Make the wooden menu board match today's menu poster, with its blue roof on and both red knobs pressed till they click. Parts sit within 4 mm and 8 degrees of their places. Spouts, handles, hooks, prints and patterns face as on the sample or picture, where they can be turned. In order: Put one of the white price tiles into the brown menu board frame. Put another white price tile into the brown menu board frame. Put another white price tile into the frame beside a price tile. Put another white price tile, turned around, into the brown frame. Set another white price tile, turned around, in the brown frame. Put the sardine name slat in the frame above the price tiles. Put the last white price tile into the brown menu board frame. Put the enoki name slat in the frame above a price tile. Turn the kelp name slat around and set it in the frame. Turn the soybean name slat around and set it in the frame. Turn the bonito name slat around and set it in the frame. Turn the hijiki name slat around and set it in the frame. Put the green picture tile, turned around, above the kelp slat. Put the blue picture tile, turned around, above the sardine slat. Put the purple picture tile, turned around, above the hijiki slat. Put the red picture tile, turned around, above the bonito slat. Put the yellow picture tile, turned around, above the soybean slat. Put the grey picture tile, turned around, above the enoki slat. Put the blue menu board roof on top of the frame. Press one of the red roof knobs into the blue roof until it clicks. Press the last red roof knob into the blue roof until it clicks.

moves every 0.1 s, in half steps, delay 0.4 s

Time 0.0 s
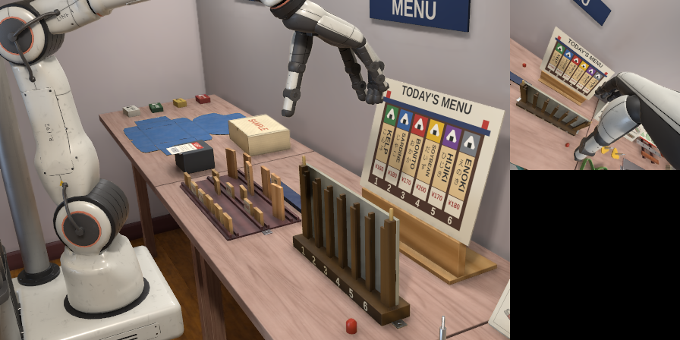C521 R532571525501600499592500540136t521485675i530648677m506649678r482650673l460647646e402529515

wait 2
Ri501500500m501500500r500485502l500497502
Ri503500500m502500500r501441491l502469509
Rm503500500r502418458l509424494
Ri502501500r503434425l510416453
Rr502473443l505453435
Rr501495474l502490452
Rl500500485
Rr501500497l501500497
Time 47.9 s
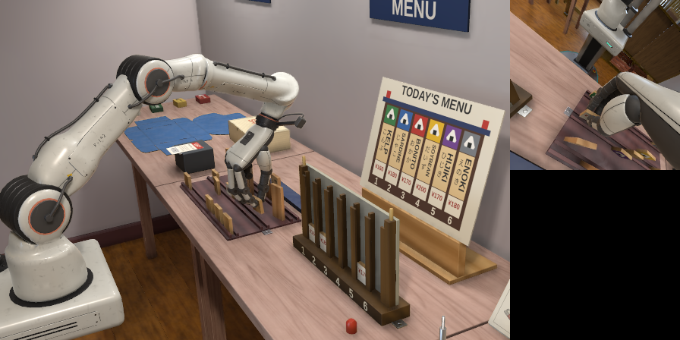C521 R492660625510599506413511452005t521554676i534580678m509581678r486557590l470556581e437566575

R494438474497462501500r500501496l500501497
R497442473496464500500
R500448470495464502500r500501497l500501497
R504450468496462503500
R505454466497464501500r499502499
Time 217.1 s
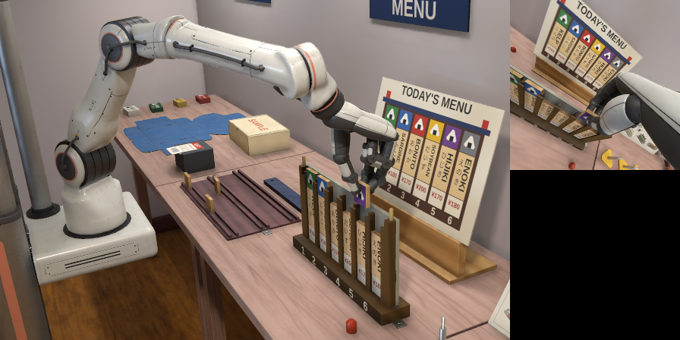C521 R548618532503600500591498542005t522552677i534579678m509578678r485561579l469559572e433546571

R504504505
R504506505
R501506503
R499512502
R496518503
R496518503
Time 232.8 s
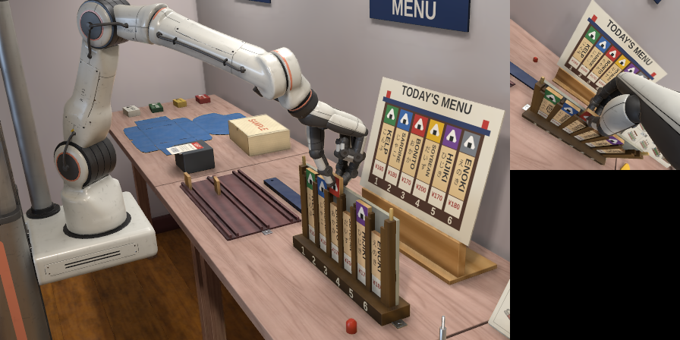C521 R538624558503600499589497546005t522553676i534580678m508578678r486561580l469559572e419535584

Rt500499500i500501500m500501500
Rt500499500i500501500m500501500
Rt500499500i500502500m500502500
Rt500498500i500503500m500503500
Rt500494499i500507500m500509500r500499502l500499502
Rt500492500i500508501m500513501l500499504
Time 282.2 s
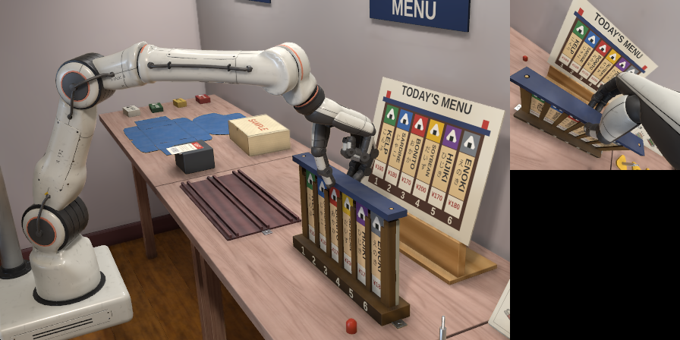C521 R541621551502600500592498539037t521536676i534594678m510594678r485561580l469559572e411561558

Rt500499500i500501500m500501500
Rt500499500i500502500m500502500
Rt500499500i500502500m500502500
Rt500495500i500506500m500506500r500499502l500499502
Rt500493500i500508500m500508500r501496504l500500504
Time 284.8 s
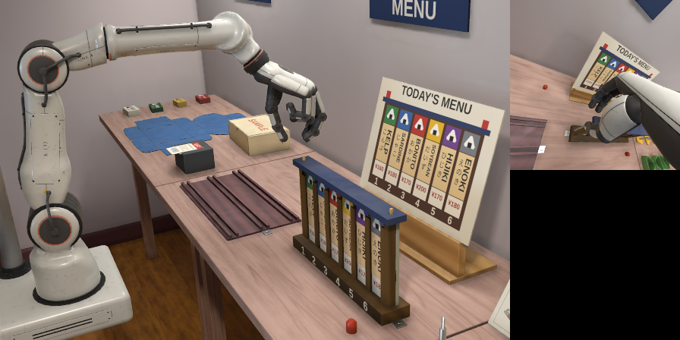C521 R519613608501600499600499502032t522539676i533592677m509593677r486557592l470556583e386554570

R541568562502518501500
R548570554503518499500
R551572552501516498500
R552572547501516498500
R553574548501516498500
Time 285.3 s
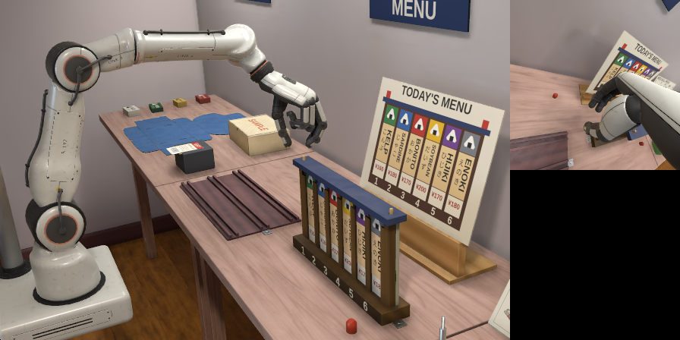C521 R524626632501600499599499483036t522538677i533595678m509595678r486557594l469556585e400558581

R554572546501516498500
R552570547501516498500
R546566544501516498500
R539552533501512498500
R527536522501508498500
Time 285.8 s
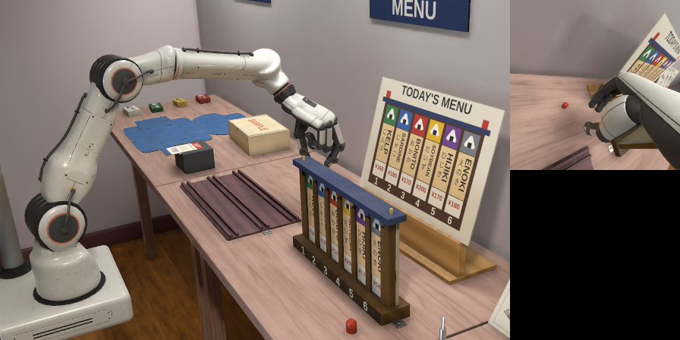C521 R538646647500600499595500467036t522538677i533595678m509595678r486557594l469556585e419570596

R513514510
hold
hold
hold
hold
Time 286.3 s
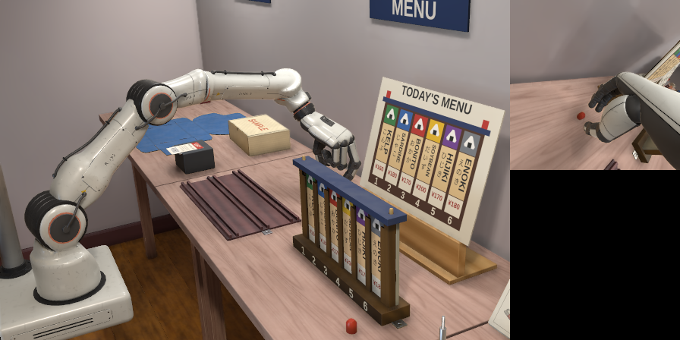C521 R549663657500600499590500455036t522538677i533595678m509595678r486557594l469556585e433588608

hold
hold
R501498498
hold
R499498497
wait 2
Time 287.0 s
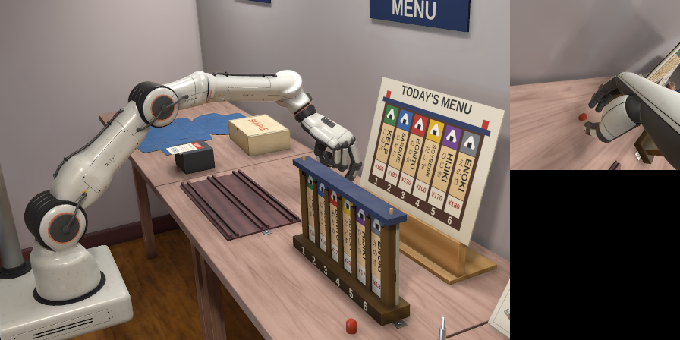C521 R550663658500600499589499455036t522538677i533595678m509595678r486557594l469556585e433589608

R505514496t500503499
R507532495501500498500t500507499i500498500m500498500r500500498l501500499
R507544495t500502500i500499500r500500499l501500500
R505542496t500503500i500499500
R502538497t500508498i500496499m500496499r500501497l500501497
R499530497t500501500i500498500m500498500r500500501l500500501
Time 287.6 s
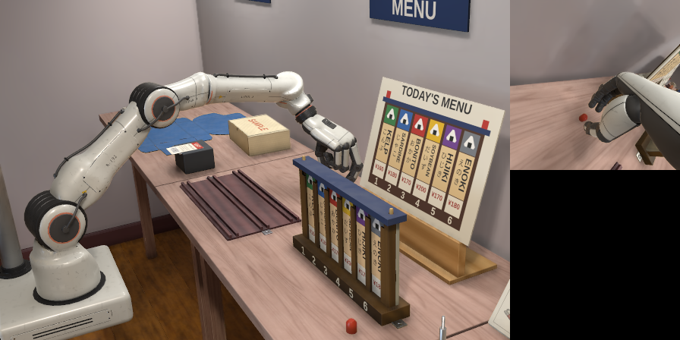C521 R551665658501600499590499455034t522539676i533595678m509595678r486557594l470556585e434589608

R499516497t500501501i500497501m500496501l500500501
R499506497i500497501m500496501
R499502497t500503500i500495500m500495500
R498502499t500505500i500494500m500494500
Ri500494500m500494500
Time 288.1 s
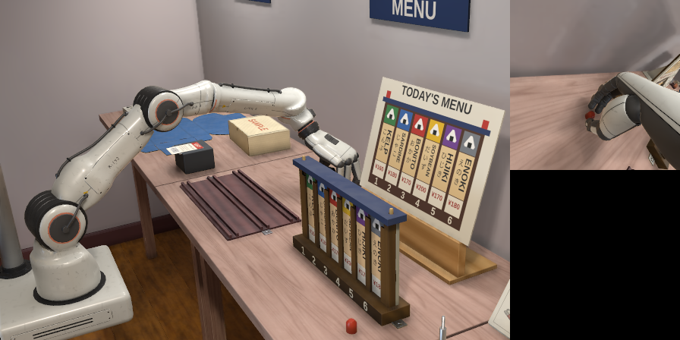C521 R552676657501600500589499455024t522545676i534591678m509591678r486557593l470556584e436592609

Rt500504500i500494500m500494500
Rt500506498i500497498m500497498r500500499
Rt501518494i498492497m500493496r500501496l500500497
Rt503530489i497487495m499488493r500500496l501500496
Rt503531488i497485495m499486493r500500496l501501496
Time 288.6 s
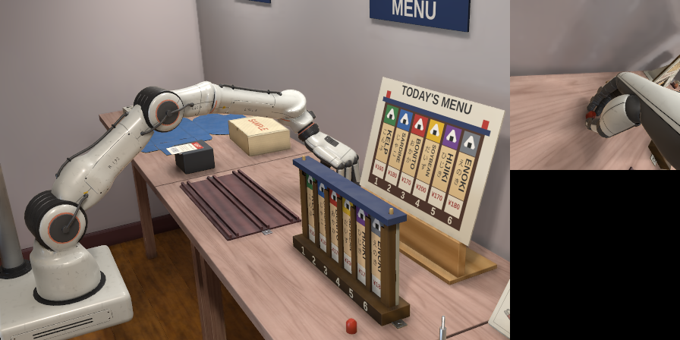C521 R552677657501600500590499455014t522548677i534584679m509583679r486557594l470556585e436592609

R499494497i497483494m499485493r500500496l501501496
R498474495r500500496
R494450490r500501496l500501497
R486428476m500487494r500501496l500501497
R477416460
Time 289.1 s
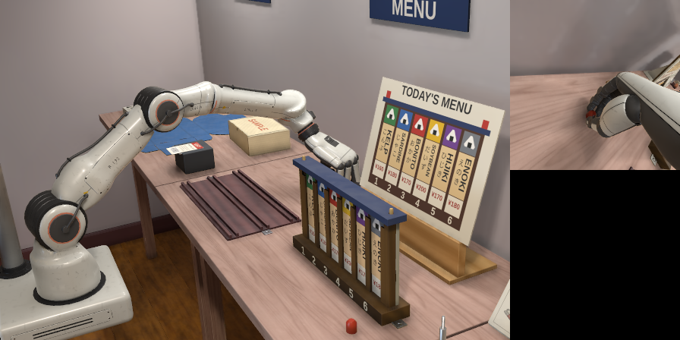C521 R552677657501600500589499455010t522552676i534584678m508581677r486557589l470556580e436592609

R471410445r499501496l500501497
R467412440
R463414438
R463414438r500502498l500501498
R466414438
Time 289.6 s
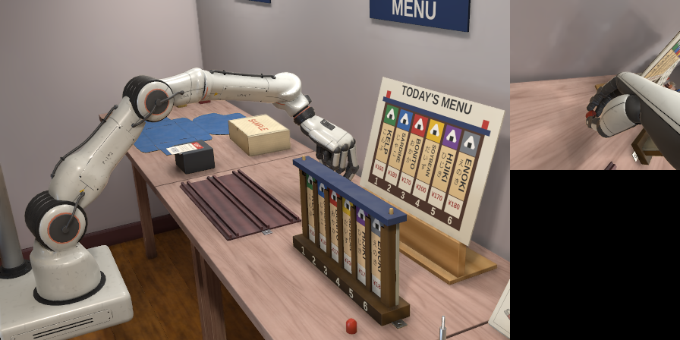C521 R549661651502600500589498455010t522552676i534584678m509581677r486558583l470558575e431584605

R465414439497500501500
R466414438
R464416437
R466422430
R467428424
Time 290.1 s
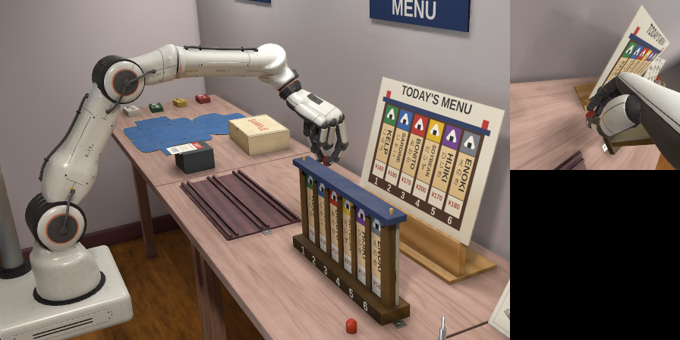C521 R540638635502600500589498455010t522552676i534584678m509581677r486560579l469560572e418569593

R467438415
R469450407498500499500
R472466402
R475484406
R477504430
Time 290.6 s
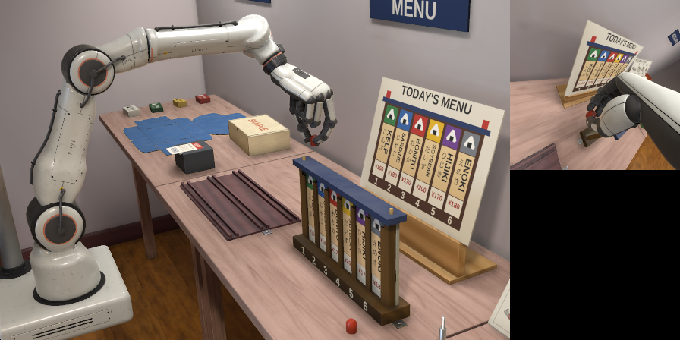C521 R530617616502600499589498455010t522552676i534583678m509581677r486560579l469560572e405560582

R479518461
R485516482
Rt503529488i496482493r499501500
hold
hold
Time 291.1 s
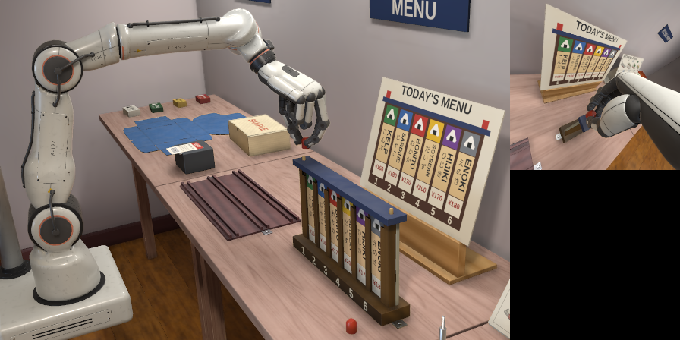C521 R524612594503600500590497456010t522552676i534583678m509581677r486560579l469560572e392555573

hold
R498500499
R498502499
R497504498
R497506496
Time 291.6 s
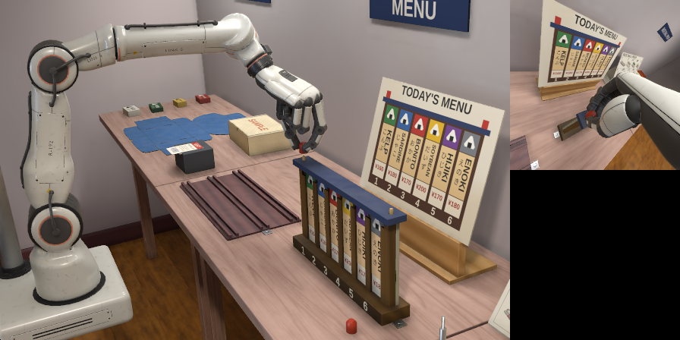C521 R523614593503600499589497455010t522552676i534583678m509581677r485561579l469560572e390555572

R497506496
R498508499
R498508499
R498510499
R498510499t504529489m499488495
R498506499
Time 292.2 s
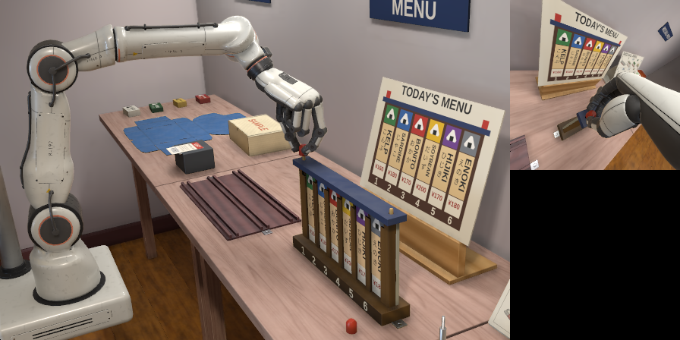C521 R522616592503600499589497455010t522552676i534583678m509581677r485561579l469560572e390555572

R498502499
hold
hold
R498510499t504533486i495479491m500486493
R498518499t504534485m500485493
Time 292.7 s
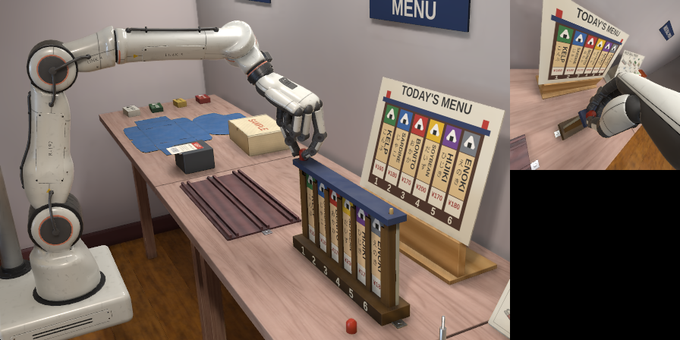C521 R522618593503600499589497455010t522552676i534583678m508581677r485561579l469560572e390555572

R498526499t504535485
R498532499
R498536499i497481493m499484492
R498540499
hold
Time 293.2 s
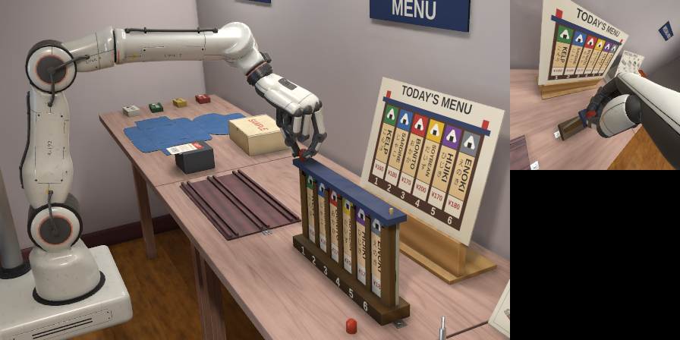C521 R522619592504600499589496455009t522552676i534583678m509581677r485561579l469560572e390555572

hold
R500514500t503532487i495483494m499486494
R500498500t502525491i496486496m499489496r500501499
R500492500t501518494i497489496m499492497
R500488500500500500500t501512496i498492497m500495498
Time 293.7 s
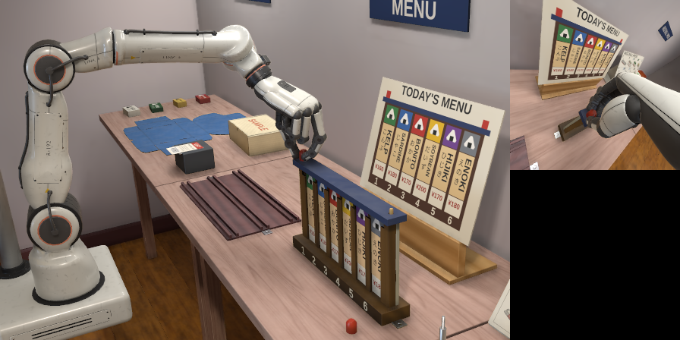C521 R522620592505600499589495456009t522552676i535583678m509580676r485561579l469560572e389555571

R498488499t501509498i498494498m500497499
Rt501507498i498495498m500498499
Rt501505499i498496499m500499499
Rt501505499i499496499r500499501l501499501
Rt500503499i499497499m500499499
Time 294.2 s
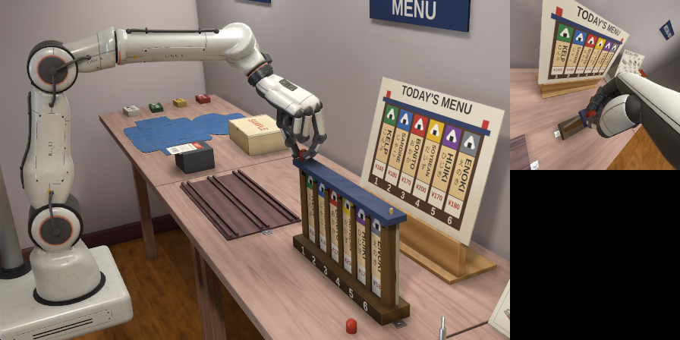C521 R522619592503600498589497455010t521551676i535584678m508580677r486562579l469560572e390555572

R498498499t500502500i500499500m500499500l500500501
Rt500500499i500501500m500500501r500501499l500501499
R497500501t500499500m500501500
Rt500499500i500502500m500502500
Rt500498500i500502500m500503500
Rt500495500i500505500m500507500r500499502l500499502
Rt500490500i500509499m500513499r500496505l501497504
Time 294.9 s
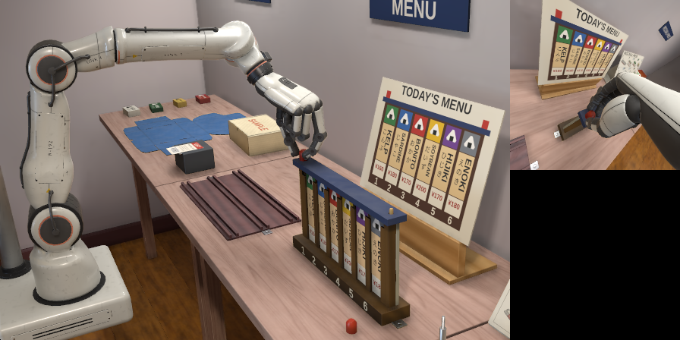C521 R522618592503600499589496455015t521548676i534586679m508582678r486561579l468560572e390555572

Ri500506499m500510499r500497508l501497508
R499500497m500504500r500499505l501499504
R498502499i499500500r500500503l502497504
Rr500500503l501498504
hold
Rr500500503
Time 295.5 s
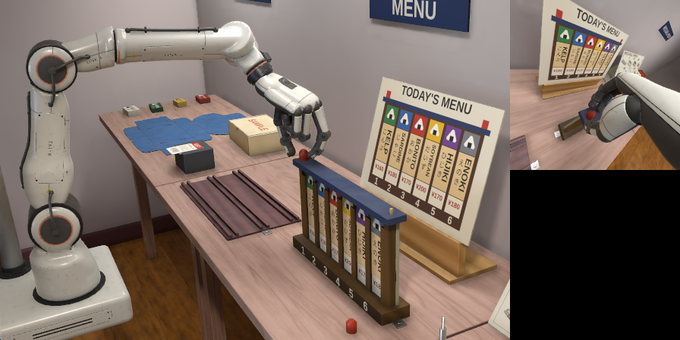C521 R522618593503600499589497455036t521538677i534595678m508596677r486558586l469557578e390555572

Rr500500503l501500502
R497486496r500500503l501501502
R497468494r500500503
R490460474
R475472442
R464488416
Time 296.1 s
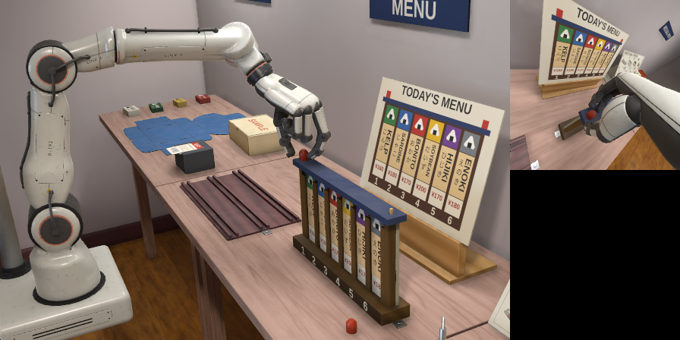C521 R522619593503600499589497455036t521538677i533595678m508595678r486558591l470555583e390555572

R463500406
R468510402
R473516400499500502500
R481522402
R488526402
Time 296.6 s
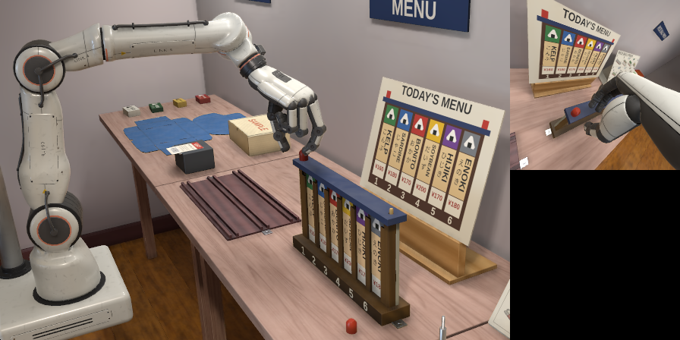C521 R518612582503600499589497455036t521538677i533595678m508595678r486558594l470556584e383554569

R493534402
R500540406500502500500
R507548410
R515552412
R521556418497500501500
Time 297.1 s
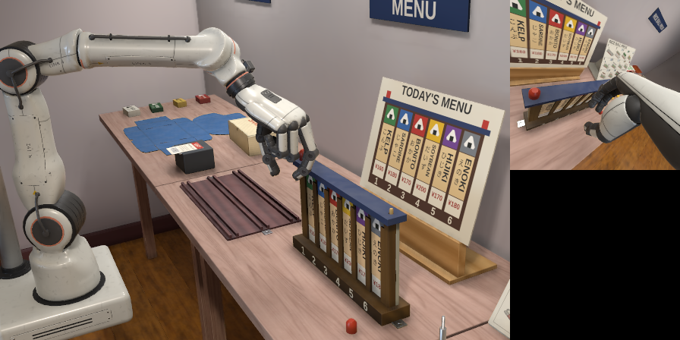C521 R512617555502600499590498456036t521538677i533595678m508595678r486558594l470556584e375554567

R527560423
R531564428
R536566431
R540568437
R544570442
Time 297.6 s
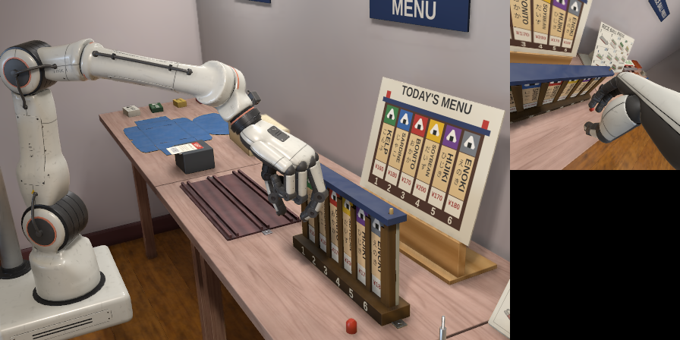C521 R514630530501600500590499456036t521538677i533595678m508595678r486558594l470556584e382554566

R548572447498500499500
R548568451
R542560462
R533544473499502497500
R522528485
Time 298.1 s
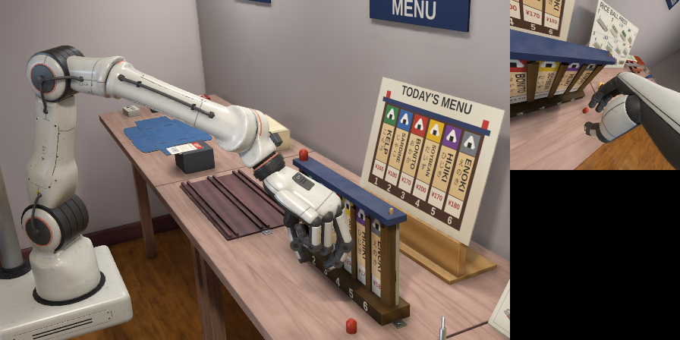C521 R526651510500600500590500456036t521538677i533595678m508595678r486558594l470556584e403558556

R509510496
hold
hold
hold
hold
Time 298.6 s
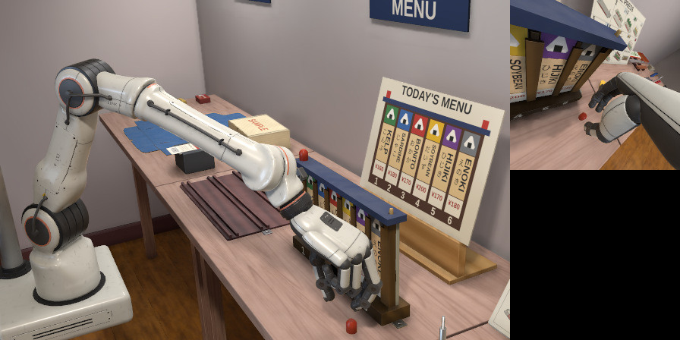C521 R534663502500600500590500455036t521538677i533595678m508595678r486558594l470556584e413563551

R500498504
hold
hold
hold
R502516501t500501500
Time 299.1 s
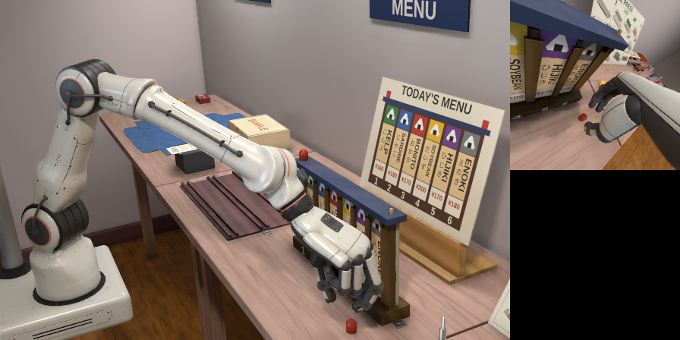C521 R535663502501600499589499455036t521538677i533595678m508595678r486558594l470556584e413563551

R505532498t501507498i500497499m500497499r500500498l500500499
R507542499t500502500i500498500m501498500r500499500l500500501
R505540498500500500500t500504500r500499500l501500500
R500538500t501510498i500496499m500496499r500500497l500501497
R498530499t500502500i500497500m500497500r499500500l500500501
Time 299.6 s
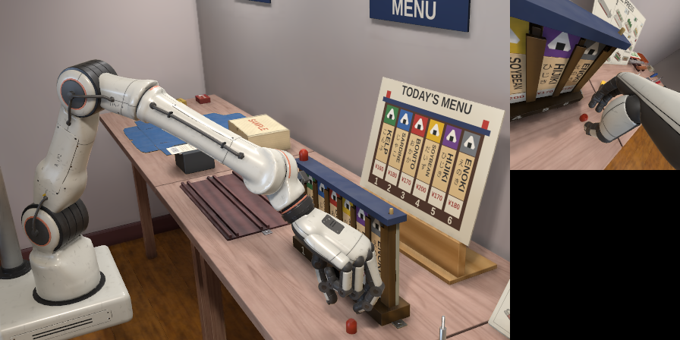C521 R536667502500600499590499455033t521540676i533594678m508594677r486558593l470556584e415564550

R497518501t499501501i500497501m500496501l500500501
R499506502i500498501m500497501r500500502
R499500502t500502500i500495500m500495500
R497500501t500504500i500494500m500495500
R498500499t500504500i500495500m500495500
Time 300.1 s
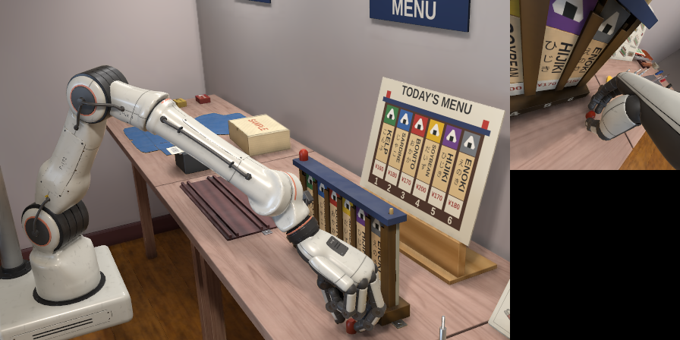C521 R536676502500600500590500455023t522546676i533590678m509590677r486557593l470556584e418567549

Rt500504500i500494500m500495500
Rt501506498i500496498m500497498
Rt502519494i498492497m499492496r500501496l500500497
Rt503530488i497487494m499488493r500500496l501500496
Rt503530488i497486494m499486493r500500496l501501496
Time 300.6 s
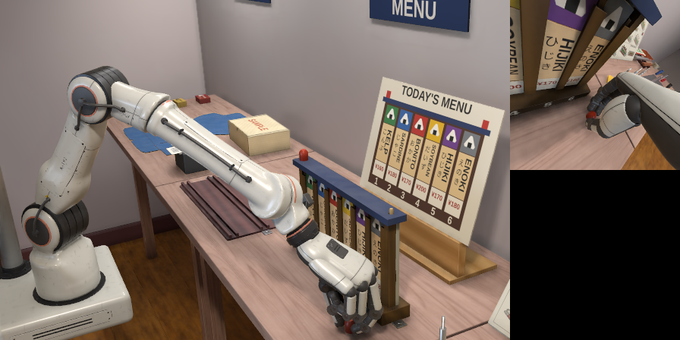C521 R537677502500600499590500455015t521548677i534584679m509584678r486557594l470556584e419567549

Rt503530488i497484494m499485493r500500496l501501496
Rt503529489r500500496
Rr500501496l500501497
R497496501i497483494m500487494r500501496l500501497
hold
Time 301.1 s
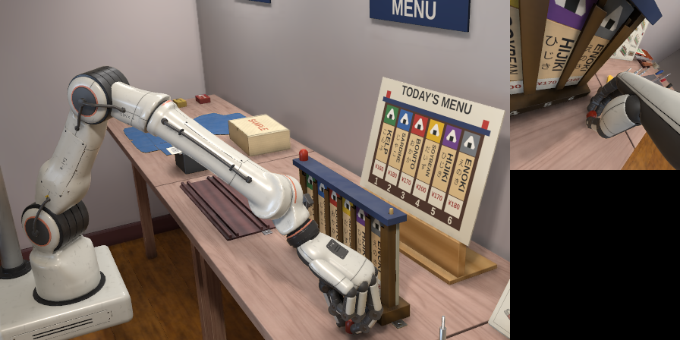C521 R537677502500600499590500455011t522551676i533583678m509583677r486557589l470556580e419567549

Rr499501496l500501497
hold
hold
R497478501t502528489r500502499l500501499
R497454501
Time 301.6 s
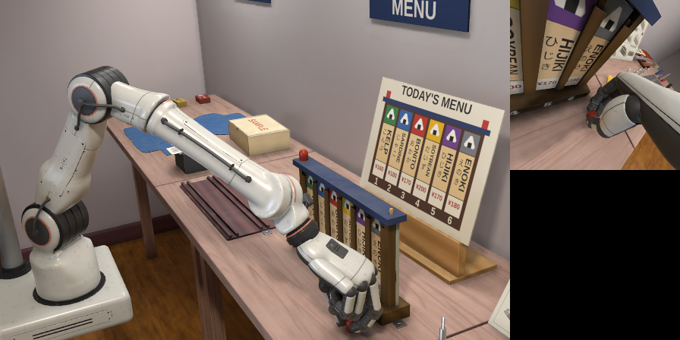C521 R536677502500600499590500455010t522551676i534583678m508581677r486558583l470558575e419567549

R500428500
R499414502
R499402502
R497398501
R497398501500500500500
